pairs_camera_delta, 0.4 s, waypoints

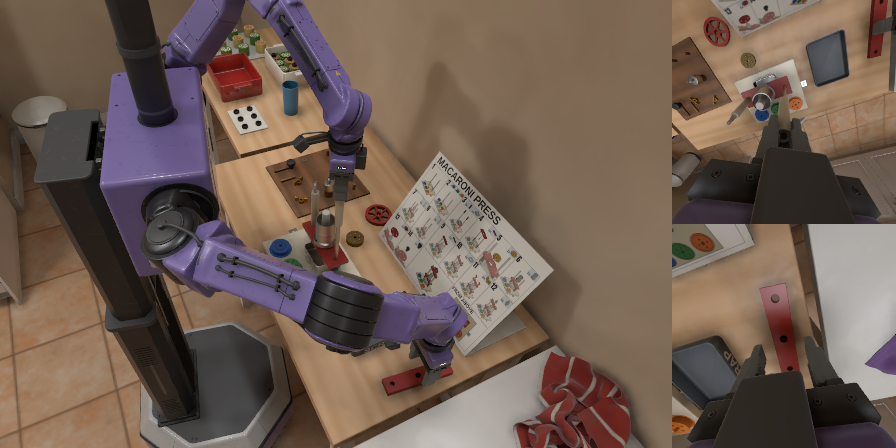R 191 316 1060, -5 67 74, 33 71 -62, 56. L 11 -72 1040, -5 67 74, -8 74 -67, 18. Base. Camera 1825, 5 -67 -74

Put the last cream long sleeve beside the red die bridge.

R: position x=+0 y=+0 z=+0 | L: position x=-4 y=+49 z=+54 rotation rx=+0.1 ry=+0.0 rz=+0.0 grip=-18 | base forward=+0 left=+0 turn_left=+0.0
